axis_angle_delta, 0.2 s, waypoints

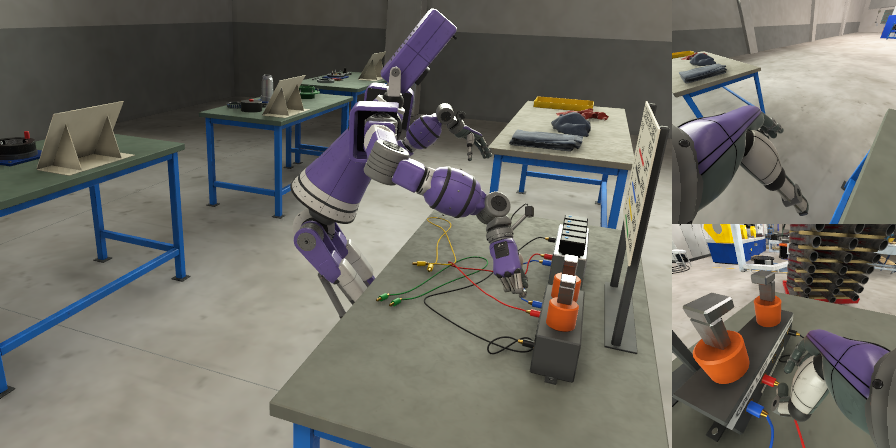R 462 -625 93, 48 -1 -88, -20 -98 -10, 10, tips 18 29 106, 18 64 108, 7 44 66, -10 42 59. L 439 412 179, 35 -35 -87, -71 -70 0, 96, tips 15 12 123, 21 -106 124, 4 -106 125, -13 -107 122. Base. Camera 161 -1958 739, -12 93 -35, 99 13 3

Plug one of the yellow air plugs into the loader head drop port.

right position: -1.6 2.7 3.7; rotation: -0.09 -0.01 1.00 8.4; thumb: 0.0 0.0 0.0; index: 0.0 0.0 0.0; middle: 0.0 0.0 0.6; ring: 0.0 -0.1 0.5
left position: 0.0 0.0 0.0
base: 0.0 0.0 0.0
